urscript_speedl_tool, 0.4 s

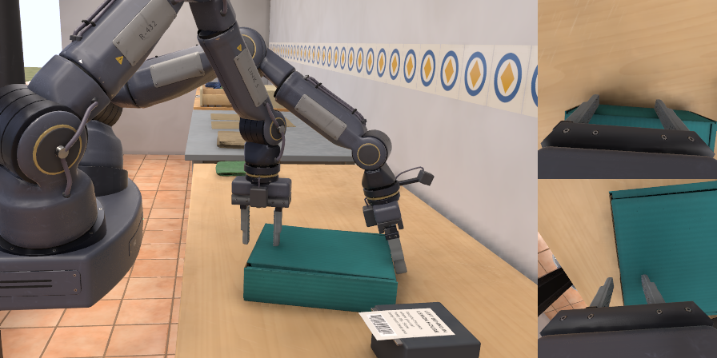R -3 374 988, 2 100 0, 99 -2 -14, 50. L 272 403 987, 30 95 -5, -15 0 -99, 100. Base. Camera 458, 1 25 97, 100 -3 0

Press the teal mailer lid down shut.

speedl(in_tool([0.000, 0.000, 0.008, 0.02, 0.00, 0.00]), a=5) # right
rq_move(139) # right
speedl(in_tool([0.000, 0.000, 0.000, 0.00, 0.00, 0.00]), a=5) # left
rq_move(23) # left
set_base([0.000, 0.000, 0.000])
